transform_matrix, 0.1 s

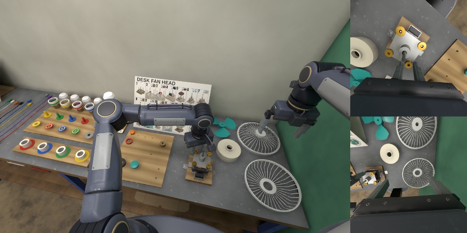R 465 -281 284, 0 0 -100, -1 -100 0, 110. L 440 -5 113, 0 0 -100, -46 89 0, 24. Base. Camera 53 15 712, 69 14 -71, 19 -98 0
right matrix: 1.000 -0.009 0.000 0.465 -0.009 -1.000 0.000 -0.281 0.000 0.000 -1.000 0.284; gripper: 0.110
left matrix: -0.890 -0.457 0.003 0.440 -0.457 0.890 0.002 -0.005 -0.003 0.001 -1.000 0.113; gripper: 0.024
base: 0.000 0.000 0.000

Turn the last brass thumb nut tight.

right matrix: 1.000 -0.009 0.001 0.465 -0.009 -1.000 0.000 -0.281 0.001 0.000 -1.000 0.284
left matrix: -0.571 -0.821 0.000 0.440 -0.821 0.571 0.004 -0.004 -0.003 0.002 -1.000 0.113
